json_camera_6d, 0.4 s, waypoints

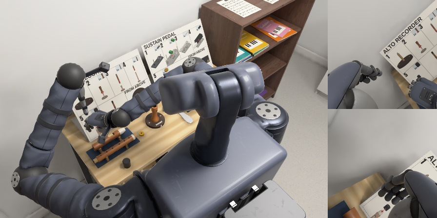R -285 98 1150, -17 53 83, -88 -45 11, 44, tips 15 17 124, 21 76 125, 4 76 125, -12 76 122, -27 78 109. L -292 -27 937, 0 67 74, 55 62 -56, 96, tips 15 12 123, 21 -106 124, 4 -106 125, -13 -107 122, -28 -104 102. Camera 1813, 0 -67 -74
{"right": {"position": [-0.285, 0.098, 1.150], "rotation": [-0.438, 0.714, -0.546, -0.883, -0.455, 0.114], "gripper": 0.044, "thumb": [0.015, 0.017, 0.124], "index": [0.021, 0.076, 0.125], "middle": [0.004, 0.076, 0.125], "ring": [-0.012, 0.076, 0.122], "little": [-0.027, 0.078, 0.109]}, "left": {"position": [-0.292, -0.027, 0.937], "rotation": [0.835, -0.409, 0.369, 0.551, 0.619, -0.560], "gripper": 0.096, "thumb": [0.015, 0.012, 0.123], "index": [0.021, -0.106, 0.124], "middle": [0.004, -0.106, 0.125], "ring": [-0.013, -0.107, 0.122], "little": [-0.028, -0.104, 0.102]}}

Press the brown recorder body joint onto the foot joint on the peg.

{"right": {"position": [-0.235, 0.128, 1.169], "rotation": [-0.767, 0.476, -0.431, -0.642, -0.569, 0.515], "gripper": 0.044, "thumb": [0.015, 0.017, 0.124], "index": [0.021, 0.076, 0.125], "middle": [0.004, 0.077, 0.125], "ring": [-0.012, 0.077, 0.122], "little": [-0.027, 0.078, 0.109]}, "left": {"position": [-0.292, -0.027, 0.937], "rotation": [0.835, -0.409, 0.368, 0.551, 0.620, -0.560], "gripper": 0.096, "thumb": [0.015, 0.012, 0.123], "index": [0.021, -0.106, 0.124], "middle": [0.004, -0.106, 0.125], "ring": [-0.013, -0.107, 0.122], "little": [-0.028, -0.104, 0.102]}}
